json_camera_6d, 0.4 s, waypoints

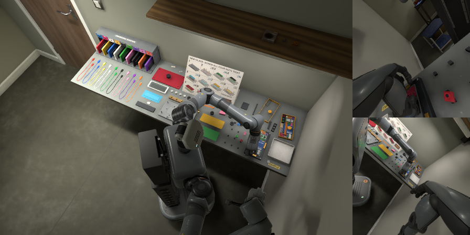R 325 380 1046, 9 67 74, 51 -66 54, 96, tips 17 -13 122, 29 106 123, 6 107 125, -18 107 121. L 475 208 1530, 26 53 81, 32 -84 44, 15, tips 17 -24 107, 26 -68 109, 6 -44 75, -13 -40 67. Base. Camera 2304, -8 -47 -88
{"right": {"position": [0.325, 0.380, 1.046], "rotation": [-0.853, -0.332, 0.402, 0.515, -0.663, 0.544], "gripper": 0.096, "thumb": [0.017, -0.013, 0.122], "index": [0.029, 0.106, 0.123], "middle": [0.006, 0.107, 0.125], "ring": [-0.018, 0.107, 0.121]}, "left": {"position": [0.475, 0.208, 1.530], "rotation": [-0.910, -0.146, 0.389, 0.323, -0.837, 0.441], "gripper": 0.015, "thumb": [0.017, -0.024, 0.107], "index": [0.026, -0.068, 0.109], "middle": [0.006, -0.044, 0.075], "ring": [-0.013, -0.040, 0.067]}, "base": [0.000, 0.000, 0.000]}

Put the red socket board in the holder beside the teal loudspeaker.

{"right": {"position": [0.325, 0.380, 1.046], "rotation": [-0.853, -0.332, 0.402, 0.515, -0.663, 0.544], "gripper": 0.096, "thumb": [0.017, -0.013, 0.122], "index": [0.029, 0.106, 0.124], "middle": [0.006, 0.107, 0.125], "ring": [-0.018, 0.107, 0.121]}, "left": {"position": [0.476, 0.207, 1.530], "rotation": [-0.909, -0.146, 0.389, 0.323, -0.837, 0.442], "gripper": 0.014, "thumb": [0.017, -0.024, 0.107], "index": [0.026, -0.068, 0.108], "middle": [0.006, -0.044, 0.074], "ring": [-0.013, -0.040, 0.067]}, "base": [0.000, 0.000, 0.000]}
